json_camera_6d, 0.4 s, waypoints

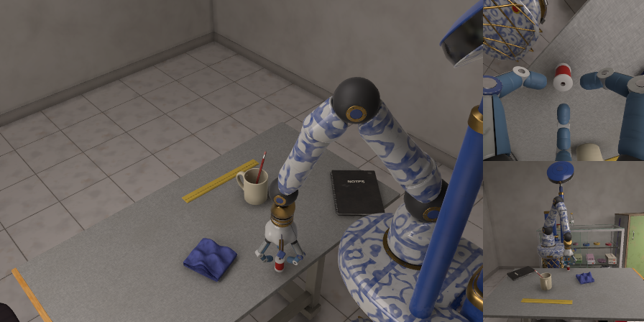R 107 268 1450, 1 77 64, -83 -35 43, 46, tips 0 -31 133, 27 15 132, -26 15 133. Camera 1191, -1 -77 -64
{"arm": {"position": [0.107, 0.268, 1.450], "rotation": [-0.555, 0.540, -0.633, -0.832, -0.350, 0.430], "gripper": 0.046, "thumb": [0.000, -0.031, 0.133], "index": [0.027, 0.015, 0.132], "middle": [-0.026, 0.015, 0.133]}}

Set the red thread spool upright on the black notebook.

{"arm": {"position": [0.108, 0.291, 1.469], "rotation": [-0.555, 0.539, -0.633, -0.831, -0.350, 0.432], "gripper": 0.046, "thumb": [0.000, -0.031, 0.133], "index": [0.027, 0.015, 0.132], "middle": [-0.027, 0.015, 0.133]}}
